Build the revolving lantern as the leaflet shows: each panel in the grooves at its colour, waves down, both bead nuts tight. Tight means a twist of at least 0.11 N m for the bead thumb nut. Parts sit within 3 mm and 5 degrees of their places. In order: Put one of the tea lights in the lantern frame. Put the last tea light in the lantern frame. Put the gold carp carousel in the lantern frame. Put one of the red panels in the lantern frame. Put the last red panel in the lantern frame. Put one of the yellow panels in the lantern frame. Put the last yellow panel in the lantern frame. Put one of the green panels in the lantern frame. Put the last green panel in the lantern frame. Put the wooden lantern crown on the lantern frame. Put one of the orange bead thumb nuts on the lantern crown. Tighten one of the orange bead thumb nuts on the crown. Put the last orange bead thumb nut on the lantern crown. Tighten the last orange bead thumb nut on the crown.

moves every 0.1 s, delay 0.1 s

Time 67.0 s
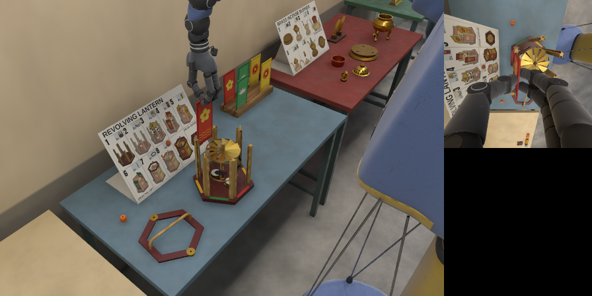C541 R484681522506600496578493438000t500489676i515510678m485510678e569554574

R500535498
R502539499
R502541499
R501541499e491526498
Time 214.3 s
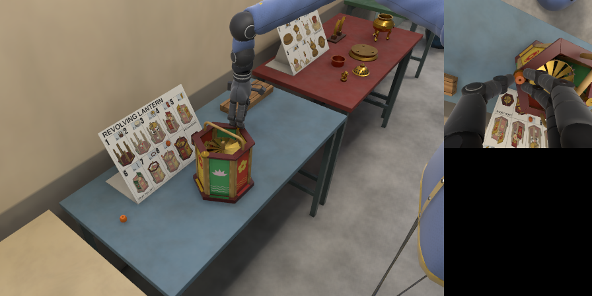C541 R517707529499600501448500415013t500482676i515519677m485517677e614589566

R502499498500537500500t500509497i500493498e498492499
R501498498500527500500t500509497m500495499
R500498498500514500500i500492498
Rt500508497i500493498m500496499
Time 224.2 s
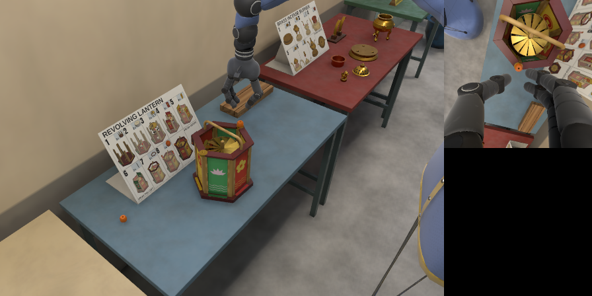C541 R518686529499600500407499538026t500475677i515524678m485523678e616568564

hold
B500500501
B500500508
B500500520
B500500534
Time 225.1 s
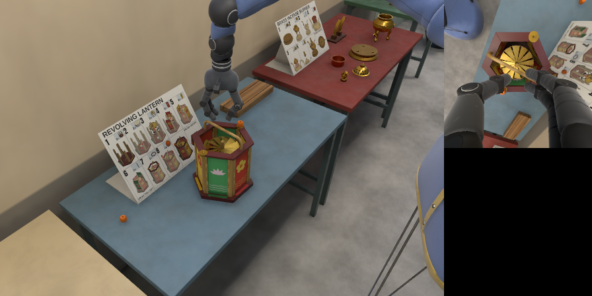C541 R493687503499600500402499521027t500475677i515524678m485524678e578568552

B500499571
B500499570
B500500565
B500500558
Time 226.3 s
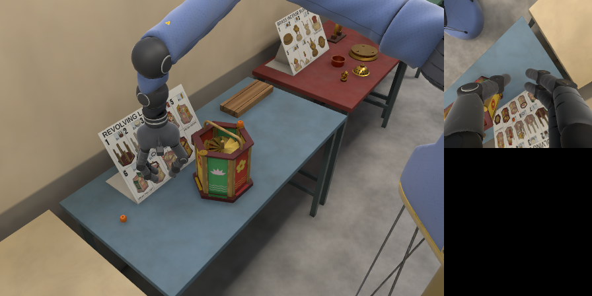C541 R458686440499600500401499486027t500475677i515524678m485524678e525568519

R495504502500495500500 B500500500
R489511505500488500500t500499500i500501500m500501500
R480520509500481500500
R473526512500476500500t500498500i500502500
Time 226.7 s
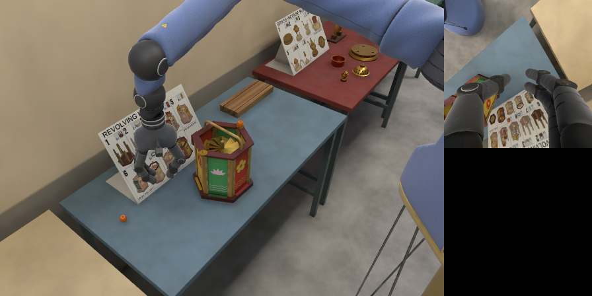C541 R454690442500600500403500474027t500474677i515524678m485524678e523570517

R470530514501473501500m500501500e487510486
R469531515500471501500m500502500e486510484
R469530515500470501500t500499500i500501500e486512484
R469531516500470501500t500499500i500501500e485517483
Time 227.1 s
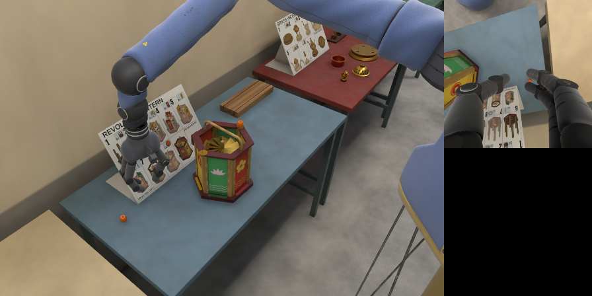C541 R440705449501600500423501436031t500473677i515526678m485526678e517574510

R468530515500470502500t500499500e486526485
R468531515500471502500t500498500i500502500m500501500e486530484
R469533516501471501500e485533481
R470535514501472501500m500502500e483531477
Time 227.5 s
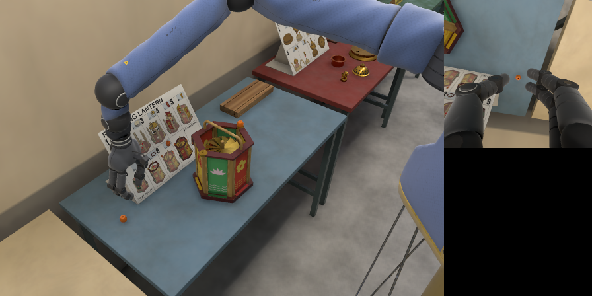C541 R426719456501600499459500409033t500471677i515527678m485527678e510586502

R474539512500475502500m500501500
R478541510500479502500e486538477
R484542508501484502500e490542479
R490540506501489502500e491537480
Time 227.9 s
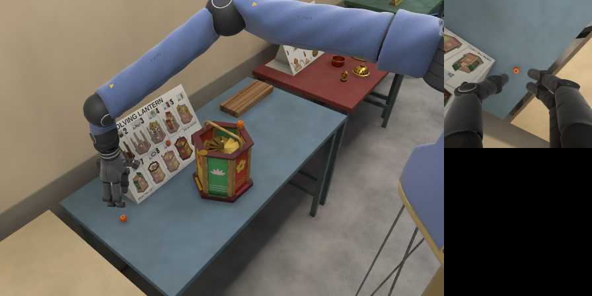C541 R414738461501600499494500400035t500470677i515528678m485528678e505600492

R495531503500494501500e495528483
R498521501500498501500e496519486
R500513499e497515490
R502508499
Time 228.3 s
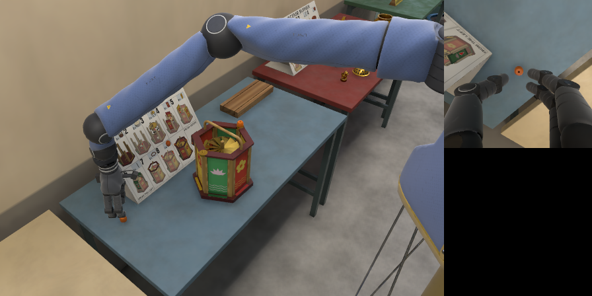C541 R411751462501600500502500400035t500470677i515528678m485528678e503608488

R502504500
R501501500
R501500499
hold
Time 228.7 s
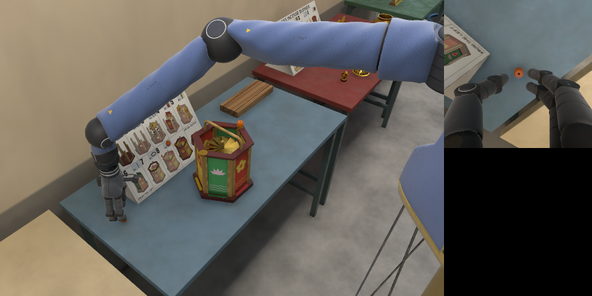C541 R412753462500600500502500400035t500470677i515528678m485528678e503609487

R501498499
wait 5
R501497500
hold
hold
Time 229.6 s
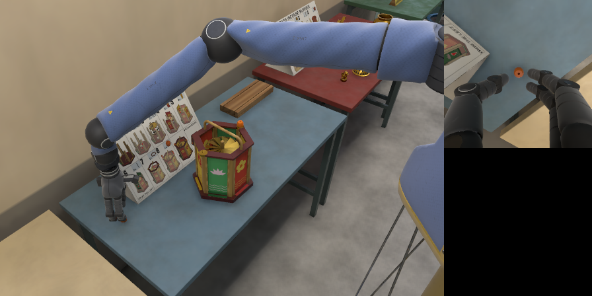C541 R411753462500600500502500400035t500470677i515528678m485528678e503609487

hold
R502504500
R502509500501499501500
R501512500
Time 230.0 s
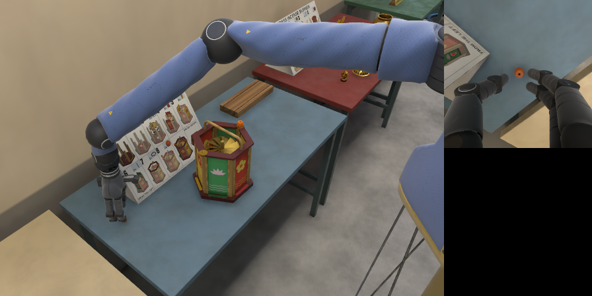C541 R411755463500600500503500400035t500470677i515528678m485528678e503610487

R501513500
R502512500
R502507500t500504500i500496500m500496500
R502502499t500505500i500495500m500495500
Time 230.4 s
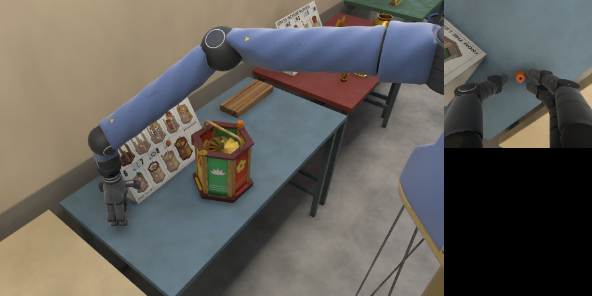C541 R411761463500600500503500400034t500471677i515528678m485528678e503614485

Rt500505500i500495500m500495500
Rt500505500i500495500m500495500
R501499499t500505500i500495500m500495500
Rt500505500i500495500m500495500
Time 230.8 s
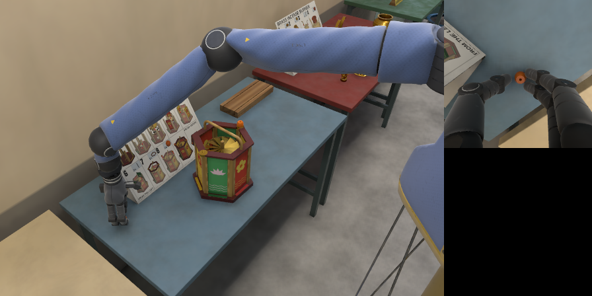C541 R411761463500600500503500400021t500477677i515521678m485521678e503615485

Rt500505500i500495500m500495500
Rt500505500i500495500m500495500
Rt500499500i500499500m500495500
Rt500503499i500497499m500499499
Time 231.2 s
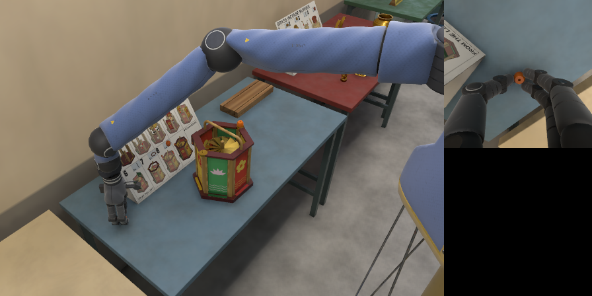C541 R411761463500600500503500400015t500480677i515519679m485517679e503615485

Rt500506498i500495498m500497499
Ri500496498m500499498
R501496499t500505498m500498499
R502489499
